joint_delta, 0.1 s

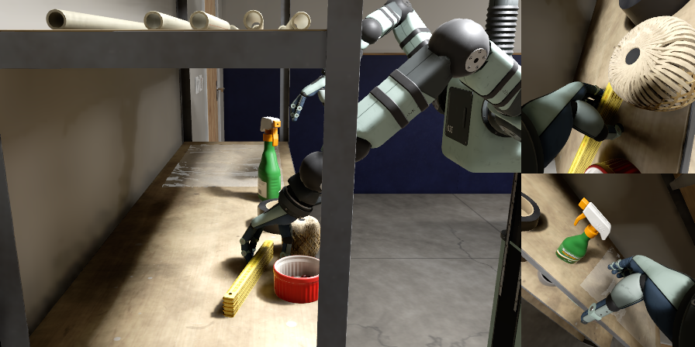R joints 155 35 48 125 57 -5 -7, 464 -171 208, 0 0 -100, 100 0 0, 81, tips 13 -10 103, 18 89 104, 3 90 105, -11 90 102. L joints 127 33 5 89 -2 -9 -61, 587 329 16, 4 14 -99, -87 50 3, 53, tips 8 -15 103, 18 -86 105, 3 -76 105, -10 -71 102. Torso joints 789. Camera 599 1175 410, 1 -97 -26, -100 -1 0

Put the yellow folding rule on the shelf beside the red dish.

L504500499501501498500501t502506501i500504500m500501500r500497500
